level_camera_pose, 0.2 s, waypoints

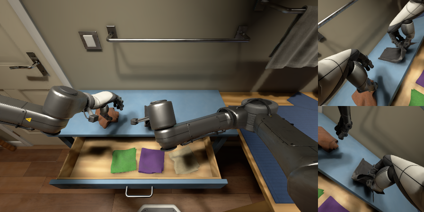R -16 500 373, 0 100 8, -6 -8 100, 0, tips 18 44 133, 25 59 135, 6 58 134, -11 54 131. L -196 459 384, 7 99 13, -46 14 -88, 47, tips 13 -19 134, 25 -82 135, 7 -82 135, -11 -83 131. Base. Head 0 47. Camera 1412, 0 73 68, 100 0 0
R496625343500600508494492600000t500500500i500500500m500500500r500500500 L451615346507599513454514412047t500500500i500500500m500500500r500500500 B500500500 E500500

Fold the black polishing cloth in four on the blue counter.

R496624346500600501494499600000t500508497i499493497m500498499 L451615346507599513454514412046 E499500
